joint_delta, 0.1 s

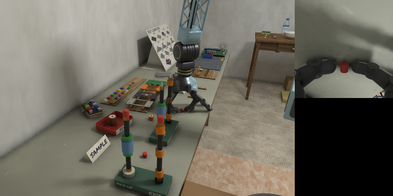R joints -11 43 -11 127 37 13 98, 559 15 3, 0 1 -100, -66 -75 -1, 27, tips 0 -26 158, 30 125 157, 0 24 160, -30 125 157. Torso joints 528. Camera 180 830 499, 51 -74 -43, -82 -57 0

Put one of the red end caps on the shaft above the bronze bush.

R501500501500500499499497t500503500i500500500m500497500r500501500
